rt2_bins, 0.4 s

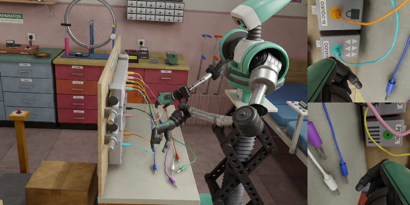R 408 -301 877, 14 -69 -72, 99 16 3, 16, tips 15 25 125, 15 69 125, 7 43 74, -10 40 66, -21 39 60. L 452 281 910, 10 71 -70, -98 19 5, 16, tips 15 -25 124, 15 -69 125, 6 -44 74, -10 -40 66, -21 -39 59. Base. Camera 561 1454 1590, -6 -93 -36, -100 4 6

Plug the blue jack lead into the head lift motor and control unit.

0 158 143 115 131 135 103 212 128 128 128 128 128 128 128 128 128 128 128 128 128 128 128 134 134 96 121 120 159 213 128 128 128 128 128 128 128 128 128 128 128 128 128 128 128 128 128 128
